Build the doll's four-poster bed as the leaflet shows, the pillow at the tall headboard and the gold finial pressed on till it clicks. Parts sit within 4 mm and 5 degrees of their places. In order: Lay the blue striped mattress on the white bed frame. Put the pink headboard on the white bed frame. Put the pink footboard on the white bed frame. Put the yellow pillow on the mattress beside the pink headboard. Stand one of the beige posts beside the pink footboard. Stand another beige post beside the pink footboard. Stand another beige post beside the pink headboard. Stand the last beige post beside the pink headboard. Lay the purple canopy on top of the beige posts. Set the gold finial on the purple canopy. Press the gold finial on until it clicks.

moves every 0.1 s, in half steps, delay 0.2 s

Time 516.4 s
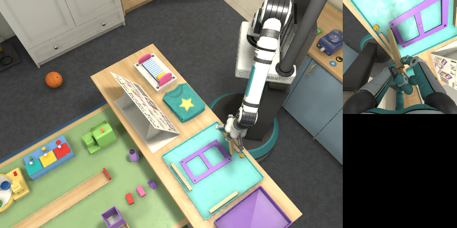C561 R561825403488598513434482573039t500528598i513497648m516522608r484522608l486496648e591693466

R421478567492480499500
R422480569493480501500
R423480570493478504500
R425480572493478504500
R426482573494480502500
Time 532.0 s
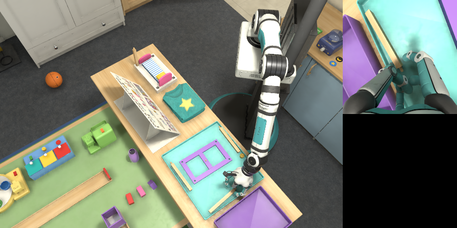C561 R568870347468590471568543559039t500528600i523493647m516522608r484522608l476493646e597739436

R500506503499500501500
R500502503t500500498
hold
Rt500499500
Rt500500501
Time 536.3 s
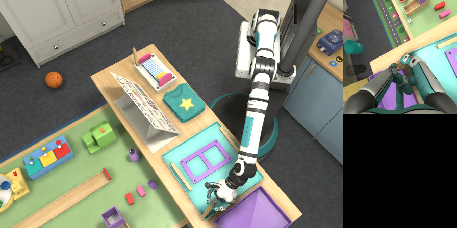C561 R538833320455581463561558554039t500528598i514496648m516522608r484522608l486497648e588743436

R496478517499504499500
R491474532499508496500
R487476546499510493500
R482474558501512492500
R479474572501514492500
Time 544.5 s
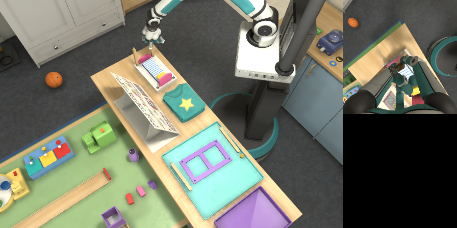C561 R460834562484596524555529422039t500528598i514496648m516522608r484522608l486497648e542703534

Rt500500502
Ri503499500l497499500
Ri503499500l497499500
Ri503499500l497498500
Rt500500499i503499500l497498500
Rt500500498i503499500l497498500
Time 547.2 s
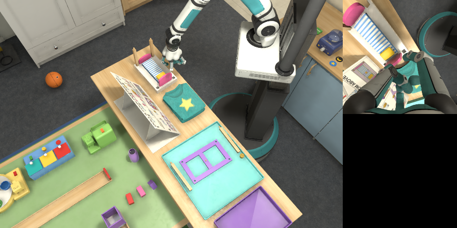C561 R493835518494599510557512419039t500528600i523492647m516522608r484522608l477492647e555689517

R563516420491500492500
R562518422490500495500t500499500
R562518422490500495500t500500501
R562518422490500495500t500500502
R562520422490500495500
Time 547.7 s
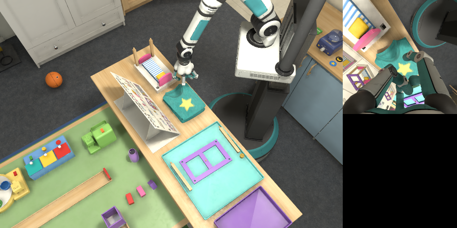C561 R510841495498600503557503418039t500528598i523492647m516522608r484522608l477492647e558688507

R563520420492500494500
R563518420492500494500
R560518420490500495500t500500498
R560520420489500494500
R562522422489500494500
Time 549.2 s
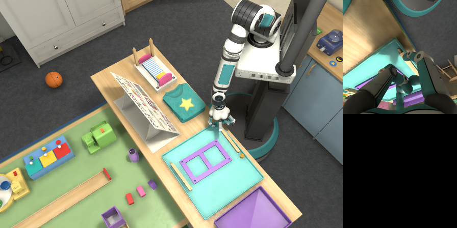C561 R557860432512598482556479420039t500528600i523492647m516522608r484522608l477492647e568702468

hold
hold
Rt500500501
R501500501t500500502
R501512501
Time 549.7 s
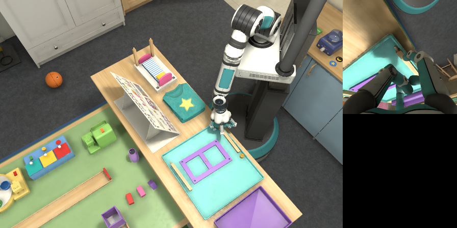C561 R559863430513597481556477420039t500528598i523492647m516522608r484522608l477492647e568704465

R503524500
R503524500499500499500
R501516501t500500499
R500506503t500500498
R501502501
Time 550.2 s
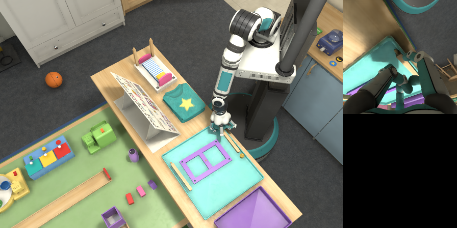C561 R559868429514597481556476420039t500528600i523492647m516522608r484522608l477492647e566708463

R500500500500498500500i500500499
R497500497500496500500
R495500497500496500500t500500501
R493500498500494500500t500500502
hold
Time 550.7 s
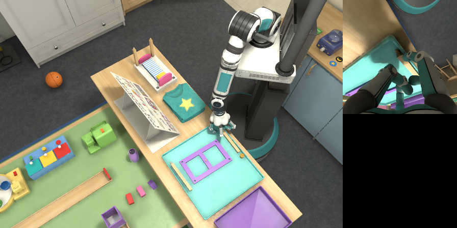C561 R558869429514597481557476421039t500528598i523493646m516522608r484522608l477492647e565709463

hold
R501498501
Rt500500499
R499498499500498500500t500500498
R488498489499488501500
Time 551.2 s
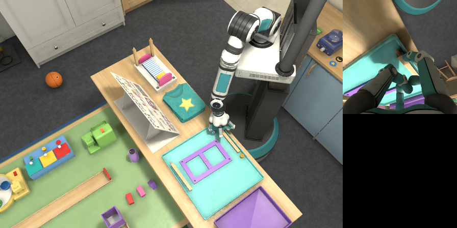C561 R558869429515597481559476423039t500528600i523492646m516522608r484522608l477492647e565710463

R478500482499478501500
R481500485500480500500
R489500494500490500500t500500501
R497496500t500500502
R503492503500502500500
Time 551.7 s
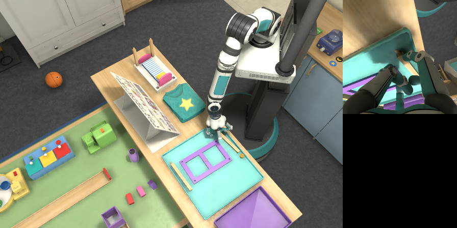C561 R554869425517597483568476431039t500528598i523492646m516522608r484522608l477492647e563711462

R508496506500506500500
R511504509500506500500
R507510507500504500500t500500499
R503514503
R501512501t500500498
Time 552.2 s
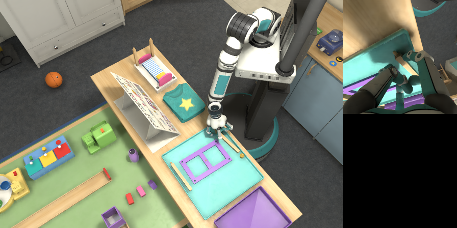C561 R555869426516597483566476429039t500528600i523492646m516522608r484522608l477492647e564711462

R501508501
Rt500499500
Rt500500501
Rt500500502
hold
Ri497501500l503501500
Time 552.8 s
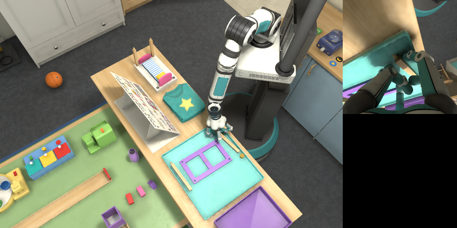C561 R555872426516597483566476429039t500528599i523492646m516522608r484522608l477492647e563713461

hold
Rt500500498i497501500l503501500
Ri497501500l503501500
Ri497501500l503501500
Ri497501500l503501500
Ri497501500l503501500
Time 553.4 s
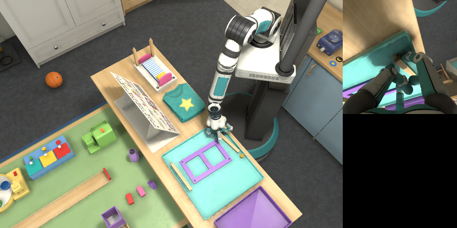C561 R555871426516597483566476429039t500528598i520494646m516522608r484522608l480494647e563713461

Rt500500501i497501500l503501500
Rt500500502i497501500l503501500
Ri497501500l503501500
Ri497501500l503501500
Ri497501500l503501500
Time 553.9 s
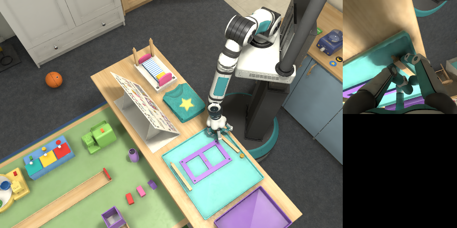C561 R555871426516597483566476429039t500528599i516495647m516522608r484522608l484495647e563713461

Rt500500499i497501500l503501500
Rt500500498i497501500l503501500
R504490502499500499500l504501500
R504476502496500498500i496500500l505501499
R506462498493500498500i495500499l507501497
R507448493490500495500t500500501i493500497l506500497
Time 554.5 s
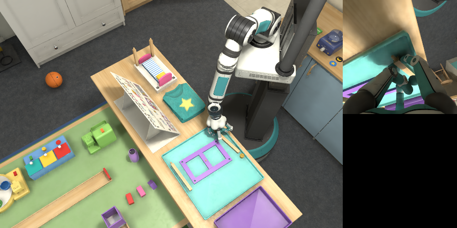C561 R555870426517597482566475429039t500528598i515496648m516522608r484522608l486496649e563711463

R515436490488500492500
R521428481486500491500
R530426471485500489500
R538428464484500490500
R545434457482500489500
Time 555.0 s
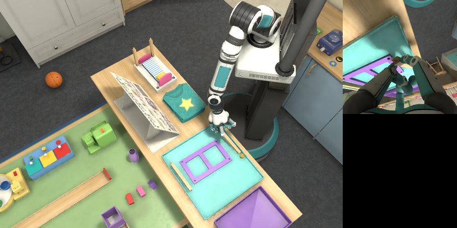C561 R558856423522594473564466431039t500528599i514495648m516522608r484522608l486496648e567702469

R550442451482500489500
R550452451482498489500
R545460455481500487500
R533470465482500489500
R521476479484500490500
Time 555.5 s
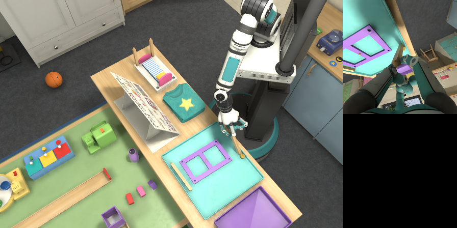C561 R572838408531585457560448439039t500528599i514495648m516522608r484522608l486496649e577693473

R512480492
R504482499
R501488501499500499500
R501494501
hold
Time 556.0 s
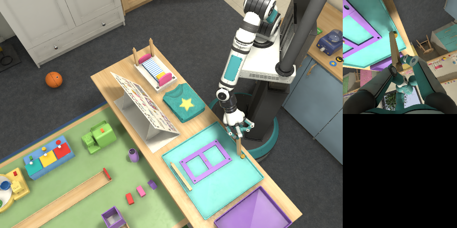C561 R576832404536579450556439444039t500528599i514495648m516522608r484522608l486495648e578691474

hold
hold
hold
R498498504
hold
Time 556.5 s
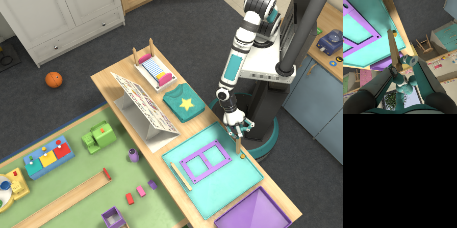C561 R576832404536579450556439444039t500528599i513495648m516522608r484522608l487495648e578691474

hold
hold
R498488504500502500500
R493478507501504501500
R481474512504508502500
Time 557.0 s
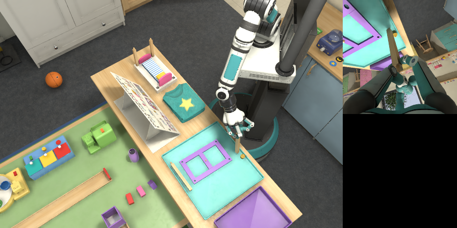C561 R576831404536579450556439444039t500528599i512495647m516522608r484522608l487495648e578691475

R468472518505514503500
R453472525508518506500
R441472533509522508500
R429476541509526508500
R421478546509530508500
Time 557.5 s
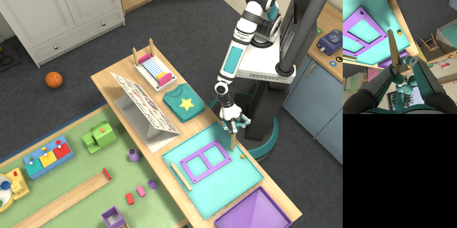C561 R568825408529582450552443436039t500528599i512495647m516522608r484522608l488495648e580686482

R417480552508532506500
R417484554508532506500
R417486557508532506500
R417488557508532506500
R418490559505532506500
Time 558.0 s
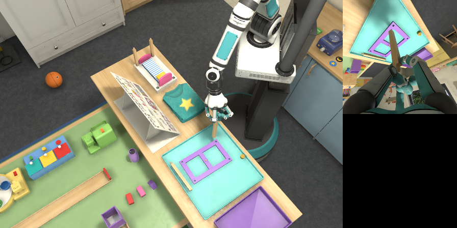C561 R546820420509587451534451420039t500528599i513495648m516522608r484522608l487495648e580681493

R421492562504534504500
R422492563505534503500
R422492563504532502500t500500499i497501498l503501498
R425494566501534501500i495502497
R426496568501534501500t500500501i494503497l504502498
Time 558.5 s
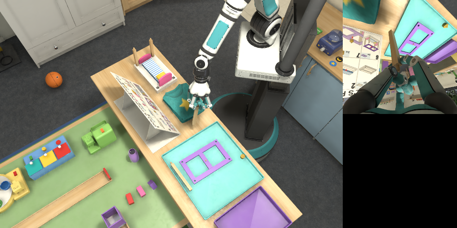C561 R522817437492589456509456410039t500528599i514495648m516522608r484522608l486495649e578680500

R428496569503534500500i493502496l506502497
R429498571503534500500t500500502i493501496l508501496
R432498574501534499500i492500496
R433498575500534497500
R434500577500534497500
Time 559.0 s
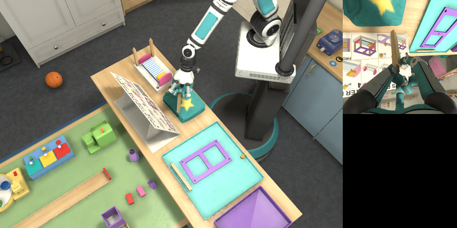C561 R500816456478590462480458412039t500528600i513497647m516522608r484522608l485497648e573681506

R437502577500534497500
R440504580500536497500
R442504583502536496500
R448508578500532494500
R454510572500530494500
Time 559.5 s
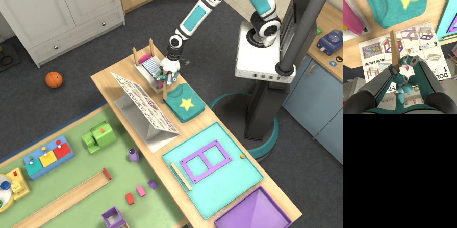C561 R481817477470591470450459424039t500528600i513497647m516522608r484522608l485496648e565683511

R463512564500526494500
R472516556500522494500
R483520541502516496500
R491522526503510497500
R496516514501506499500
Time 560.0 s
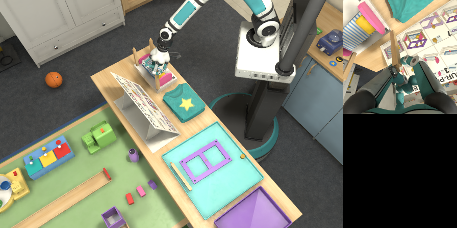C561 R469821496469593478429462440039t500528600i513497647m516522608r484522608l485496648e557688516

R500510506
R501504501
hold
hold
hold
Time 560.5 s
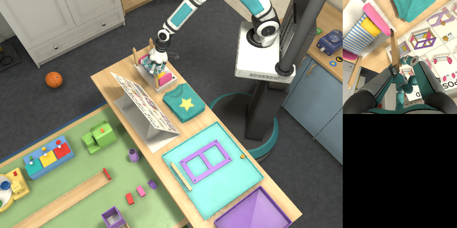C561 R467825499470593480426464443039t500528600i513497647m516522608r484522608l485496648e554690517

hold
R504498502
hold
hold
hold
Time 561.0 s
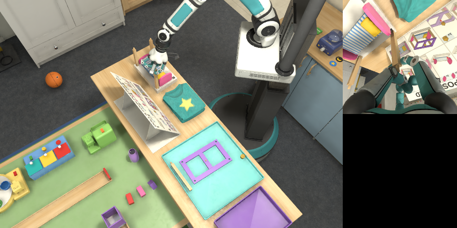C561 R467825499470593480426464443039t500528600i513497647m516522608r484522608l485496648e554690517

hold
R504498502
R504500504
hold
R502500506
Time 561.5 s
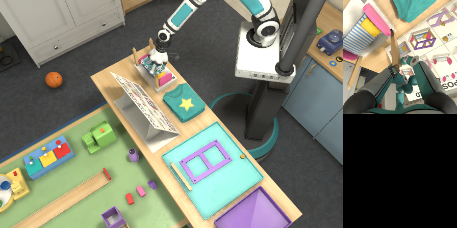C561 R468825499470593480426464443039t500528600i513497647m516522608r484522608l485496648e554690517

R502500506
R504502504
R504502504
hold
R503498503
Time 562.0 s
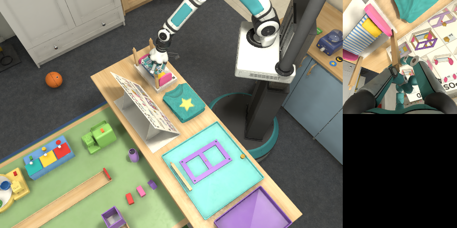C561 R468826500470593480426464443039t500528600i513497647m516522608r484522608l485496648e553691517

R503502503
R503506503
R503508503
R501508501
R501508499501500501500
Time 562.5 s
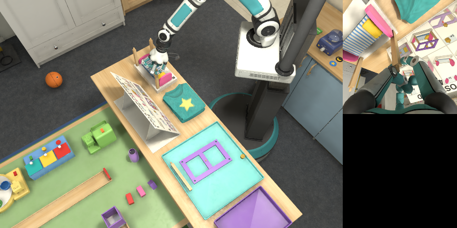C561 R468828501470593480426464443039t500528600i513497647m516522608r484522608l485496648e552691518

R503508497503500500500
R504508496503500500500
R504508496503500500500
R503508497504500502500
R503508497
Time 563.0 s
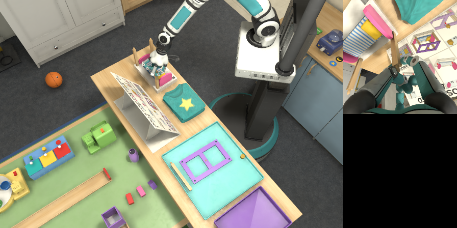C561 R468831500470594482426465443039t500528600i513497647m516522608r484522608l485496648e551692517

R503508497503500500500
R503506497503500500500
R503502497
R503500500
hold
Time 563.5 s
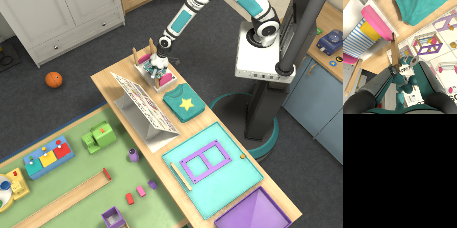C561 R468833499469594485426466442039t500528600i513497647m516522608r484522608l485496648e550694515

hold
Rt500500499i503499500l497499500
Rt500500498
Rt500500499i503499500l497499500
Ri503499500l498499500
Rt500500501i503499500
Rt500500501i503498500
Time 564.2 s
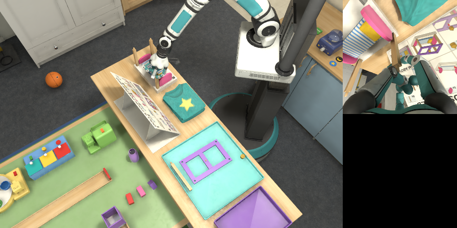C561 R468833499469594485426466442039t500528598i516496647m516522608r484522608l483496648e550694515

Rt500500501l498499500
Rt500500499
Rt500499499l498499500
Rl499499499
Rt500500499l500499499
hold
R503494500t500500501
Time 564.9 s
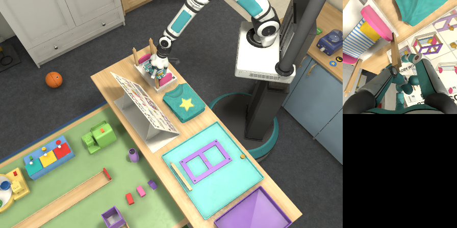C561 R468833499469594485426466442038t500527598i519494647m516522608r484522608l480494647e550694515

R505478503t500500501
R510458502t500500502
R516442488504494502500
R526436466508484503500
R535446440512476505500t500500498
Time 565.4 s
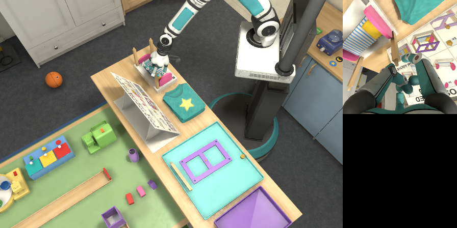C561 R470826498469594485428467440039t500528600i519494647m516522608r484522608l480494647e556689515

R545462418517472504500t500500498
R545476406518470505500
R543484403517468504500
R542490402515468502500
R542496402515470502500t500500501
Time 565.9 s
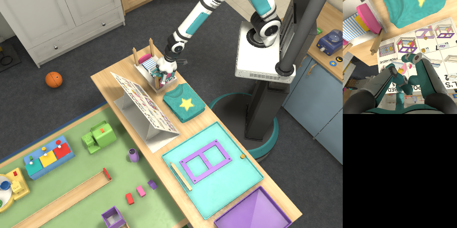C561 R481816475468594491448475418039t500528598i519494647m516522608r484522608l480494647e567683506

R539500402514468501500
R536504399514468501500t500500502
R535508400514468498500
R532512400513468497500
R529516400509468495500t500500498
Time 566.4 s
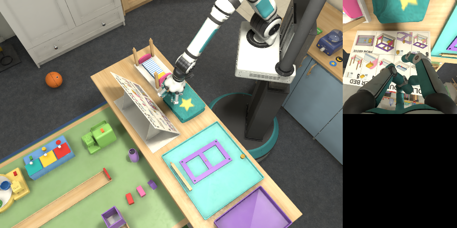C561 R490817450468595496473487405039t500528600i519494647m516522608r484522608l480494647e569685496

R526520400507468493500t500500498
R522524401507468493500
R519528401506466492500
R515532402504466489500
R509538404502468487500t500500501
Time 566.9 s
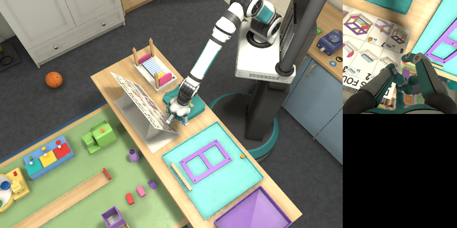C561 R497824419476597496506498400039t500528598i519494647m516522608r484522608l480494647e566696477

R504546408498468486500
R497552412495468483500t500500502
R491560420493468483500t500500501
R486570427488470481500
R481578439487474479500t500500498
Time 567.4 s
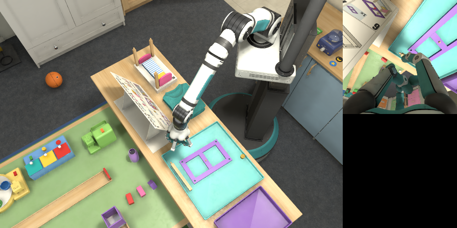C561 R498836395491599492533495406039t500528600i519494647m516522608r484522608l480494647e559712465

R480580453487476482500
R483574469488482487500
R488562484491488490500
R495544494493492495500
R499528499496494498500t500500501
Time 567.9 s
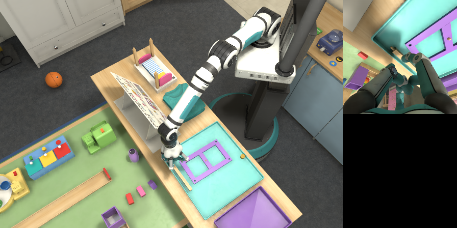C561 R494859380511598482552479417039t500528598i519494647m516522608r484522608l480494647e548747457

R501512501t500500502
hold
hold
hold
Rt500500498
